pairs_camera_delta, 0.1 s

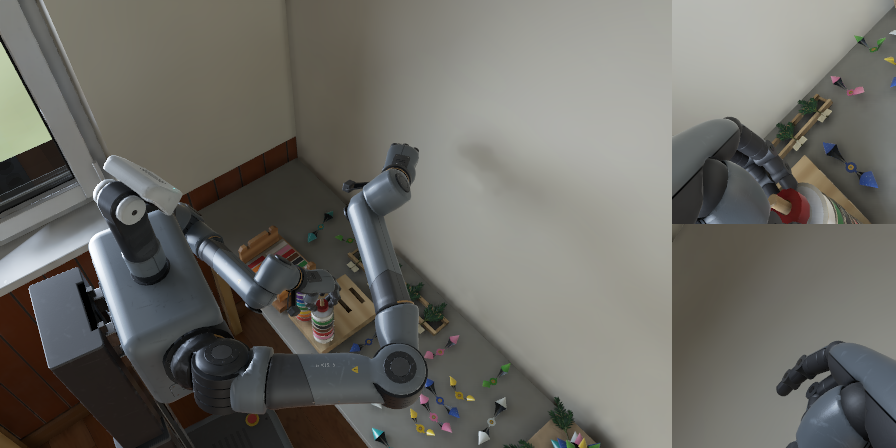R 143 -121 1324, 15 23 96, 26 -95 18, 48, tips 17 2 124, 27 90 125, 6 44 75, -13 40 66. L -34 204 1471, 1 62 79, -90 35 -27, 26, tips 16 -24 123, 25 -66 125, 6 -67 124, -14 -60 121. Camera 1479, -1 -62 -78

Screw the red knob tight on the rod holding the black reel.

R: position x=+0 y=+0 z=+0 rotation rx=+0.0 ry=+0.0 rz=+0.0 grip=-1 thumb thumb_x=+0 thumb_y=+0 thumb_z=+0 index index_x=+0 index_y=+1 index_z=+0 middle middle_x=+0 middle_y=+0 middle_z=+0 ring ring_x=+0 ring_y=+0 ring_z=+0 | L: position x=+0 y=+1 z=+2 rotation rx=+0.0 ry=+4.0 rz=+5.1 grip=-16 thumb thumb_x=+2 thumb_y=-20 thumb_z=-6 index index_x=-1 index_y=+12 index_z=-3 middle middle_x=+0 middle_y=+4 middle_z=-2 ring ring_x=+0 ring_y=+0 ring_z=+0
